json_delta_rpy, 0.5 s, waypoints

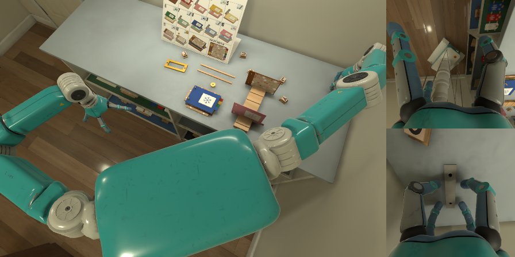R 262 -823 25, -1 1 -100, 99 -15 -1, 52, tips 0 -33 123, 33 0 123, 0 33 123, -33 0 123. L 408 231 158, 0 0 -100, 100 -9 0, 124, tips 0 69 123, 92 0 112, 0 -68 123, -96 0 109. Base. Camera -13 -50 845, 34 -5 -94, -30 -95 -6

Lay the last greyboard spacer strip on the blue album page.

{"right": {"position": {"x": 0.4, "y": -0.8, "z": -14.7}, "thumb": {"thumb_x": 0.0, "thumb_y": -0.1, "thumb_z": 0.0}, "index": {"index_x": 0.1, "index_y": 0.0, "index_z": -0.1}, "middle": {"middle_x": 0.0, "middle_y": 0.2, "middle_z": -0.1}, "ring": {"ring_x": 0.2, "ring_y": 0.0, "ring_z": -0.1}}, "left": {"position": {"x": 0.1, "y": 0.1, "z": 0.0}, "thumb": {"thumb_x": 0.0, "thumb_y": -0.1, "thumb_z": 0.0}, "index": {"index_x": 4.0, "index_y": 0.0, "index_z": -4.0}, "middle": {"middle_x": 0.0, "middle_y": 0.1, "middle_z": 0.1}, "ring": {"ring_x": -0.3, "ring_y": 0.0, "ring_z": 0.4}}, "base": {"forward": 0.1, "left": 0.0, "turn_left": 0.0}}
